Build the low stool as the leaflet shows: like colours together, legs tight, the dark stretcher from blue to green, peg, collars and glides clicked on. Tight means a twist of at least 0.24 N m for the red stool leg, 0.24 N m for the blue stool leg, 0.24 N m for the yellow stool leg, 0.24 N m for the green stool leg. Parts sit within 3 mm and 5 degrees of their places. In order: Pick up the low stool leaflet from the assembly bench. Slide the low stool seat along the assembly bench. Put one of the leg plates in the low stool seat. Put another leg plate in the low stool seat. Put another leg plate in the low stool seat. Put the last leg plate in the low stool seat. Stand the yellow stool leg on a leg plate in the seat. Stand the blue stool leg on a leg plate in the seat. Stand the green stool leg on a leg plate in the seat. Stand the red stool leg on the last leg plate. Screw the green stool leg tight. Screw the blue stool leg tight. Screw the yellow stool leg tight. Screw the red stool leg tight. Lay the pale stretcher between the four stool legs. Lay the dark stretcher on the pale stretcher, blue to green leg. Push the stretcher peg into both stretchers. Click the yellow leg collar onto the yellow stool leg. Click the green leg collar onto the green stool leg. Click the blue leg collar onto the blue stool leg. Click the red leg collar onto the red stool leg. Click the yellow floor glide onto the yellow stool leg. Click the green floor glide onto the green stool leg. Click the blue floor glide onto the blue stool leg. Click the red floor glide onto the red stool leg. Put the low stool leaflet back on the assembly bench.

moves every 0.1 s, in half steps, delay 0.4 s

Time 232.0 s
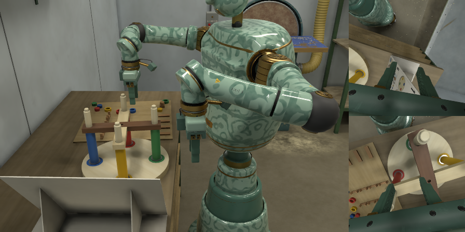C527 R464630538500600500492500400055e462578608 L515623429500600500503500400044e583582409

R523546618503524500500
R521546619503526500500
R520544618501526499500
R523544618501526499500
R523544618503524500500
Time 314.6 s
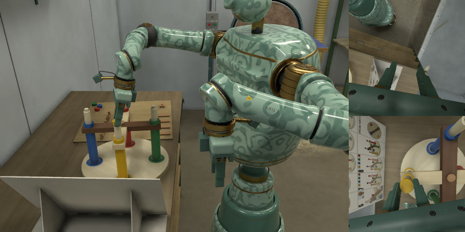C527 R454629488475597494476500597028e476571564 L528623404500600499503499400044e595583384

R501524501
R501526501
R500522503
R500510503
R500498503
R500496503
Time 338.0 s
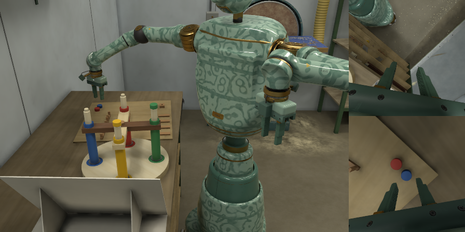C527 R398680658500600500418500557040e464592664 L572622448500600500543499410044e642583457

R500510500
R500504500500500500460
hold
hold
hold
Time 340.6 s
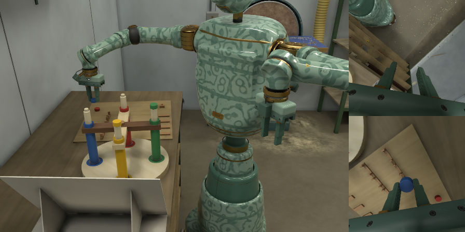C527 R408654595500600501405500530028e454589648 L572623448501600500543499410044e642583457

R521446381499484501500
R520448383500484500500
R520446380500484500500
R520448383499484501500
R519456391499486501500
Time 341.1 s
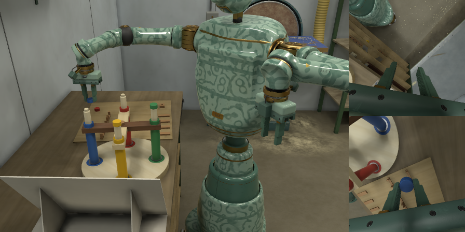C527 R414638559500600500401500515028e447584624 L572622448501600500543499410044e642583457

R516468405499488501500
R509486438499492501500
R503502469499496501500
R500506492
hold
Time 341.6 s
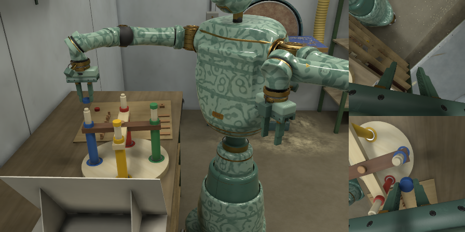C527 R420625527501600501400501500028e450578592 L572623448501600500543499410044e642583457

hold
hold
R501508501
R500514503
R500516503
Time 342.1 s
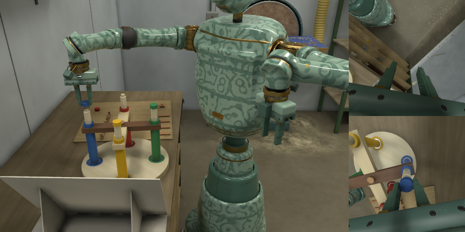C527 R421624518500600500400500496028e454577582 L572622448501600500543499410044e642583457

R500518503
R501516501
R500512500
hold
hold
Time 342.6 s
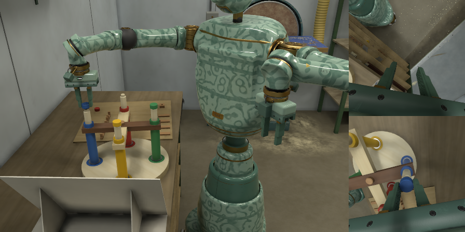C527 R421626518500600500400500496028e454579583 L572622448501600500543499410044e642583457

R501512501
R501522501
R501524501
R500520503
R500508503
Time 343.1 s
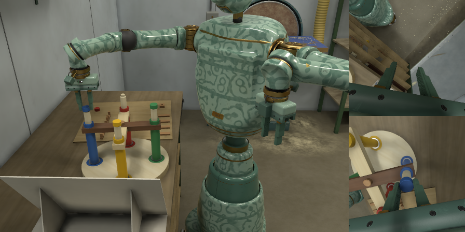C527 R421629518500600500400500496028e453580583 L572623448501600500543499410044e642583457

R500496503
R500494503
hold
hold
R500496503
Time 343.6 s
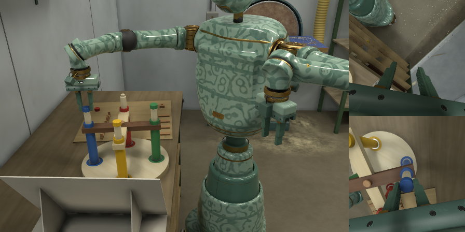C527 R421629518500600499400500496028e453581583 L572623448500600500543499410044e642583457

R500498503500500500513
hold
hold
hold
R501496499
R503476500
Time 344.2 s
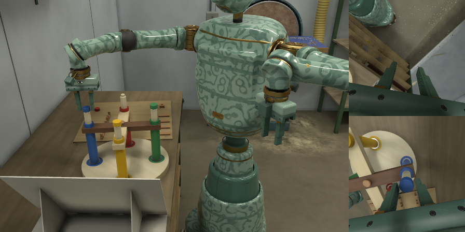C527 R421629518500600500400500496041e453581583 L572622448500600500543499410044e642583457

R501458504
R497466520500502500500
R493486541500506500500e484488544
R487510569500508500500e474498576
R482530593500512500500e471510599
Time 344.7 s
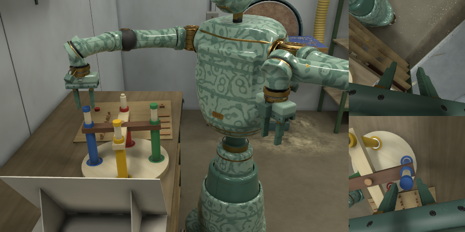C527 R421627518500600500400500496041e453580583 L572623448501600500543499410044e642583457

R481542609501514499500
R482548613500514497500
R481552614499514499500
R479552613500514500500
R479550613501514499500
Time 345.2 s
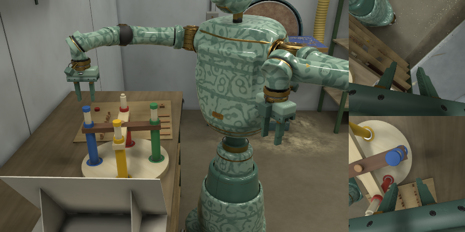C527 R418626532499600500400499502041e448578598 L572623448500600500543500410044e642583457

R481550612501514499500
R479550613501514499500
R479550613500514500500
R481550612500514500500
R482548610500514500500
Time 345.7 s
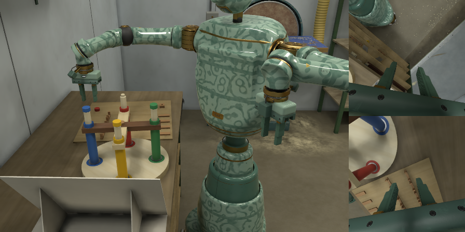C527 R412641566500600500401500517041e447585627 L572622448500600500543500410044e642583457

R481548612501514501500
R479548610501514501500
R479548610500514500500
R479550613500514500500
R481550612500514500500
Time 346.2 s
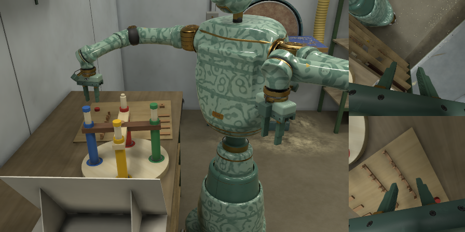C527 R406655597500600500405500530041e454590649 L572622448500600500543500410044e642583457

R481548612501514501500
R481546609501514501500
R482542599501512501500
R487532575501510501500
R490520547
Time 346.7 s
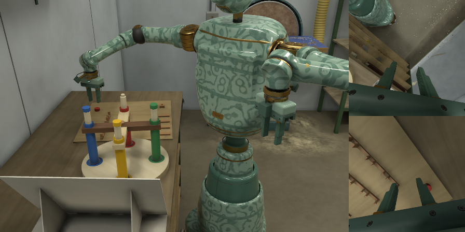C527 R401668624500600500409500541041e461591660 L572622448500600500543499410044e642583457

R496510521500504500500
R500502506
hold
hold
R500524497
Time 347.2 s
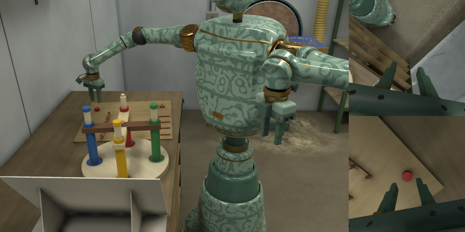C527 R396679648500600500414500550041e461593661 L572622448500600500543499410044e642583457

R500548497499500501500
R499550499
R499540501
R500528500
R500516500
R500508500
